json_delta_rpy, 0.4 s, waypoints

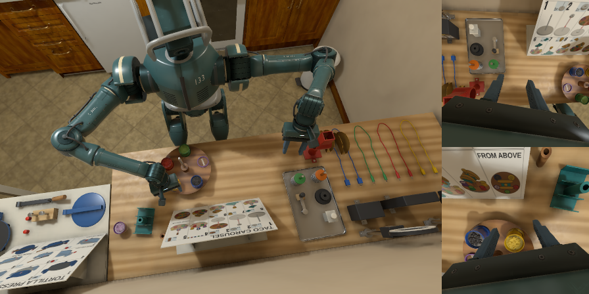R 460 -130 930, 17 4 -99, 26 -97 0, 72. L 406 369 1142, 33 -7 -94, -22 -98 0, 48. Base. Camera 660 87 1920, -36 3 -93, 12 99 -2

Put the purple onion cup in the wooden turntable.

{"right": {"position": {"x": 39.6, "y": -92.9, "z": 0.1}, "rotation": {"roll": -0.1, "pitch": -0.1, "yaw": 0.0}}, "left": {"position": {"x": -0.1, "y": 0.0, "z": -0.1}}, "base": {"forward": -0.2, "left": 0.0, "turn_left": 0.0}}
